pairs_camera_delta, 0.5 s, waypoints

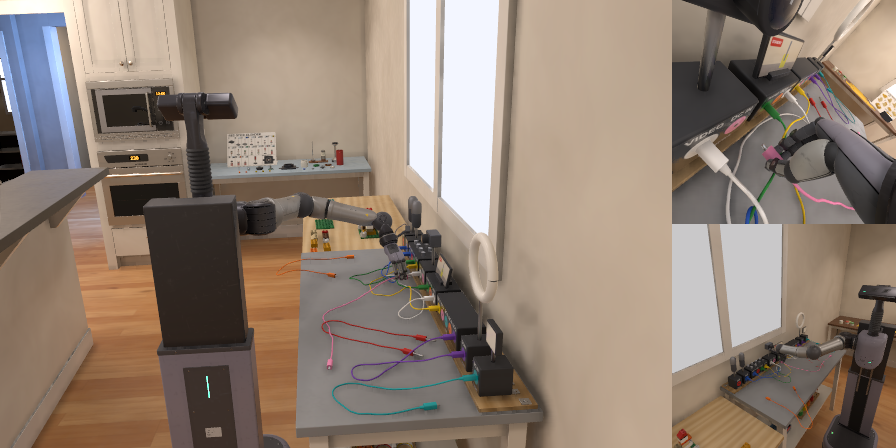R 231 177 1850, 23 92 31, 15 28 -95, 8, tips 15 30 105, 17 51 106, 3 49 105, -10 43 102. Base. Camera 1582, -4 -96 -29

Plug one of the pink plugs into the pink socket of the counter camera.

position x=+40 y=+6 z=+3 rotation rx=-0.1 ry=-4.8 rz=-2.1 grip=-8 thumb thumb_x=+1 thumb_y=+23 thumb_z=-10 index index_x=+0 index_y=-16 index_z=-6 middle middle_x=+0 middle_y=-6 middle_z=-3 ring ring_x=+0 ring_y=-2 ring_z=-1 | base forward=+0 left=+0 turn_left=+0.0
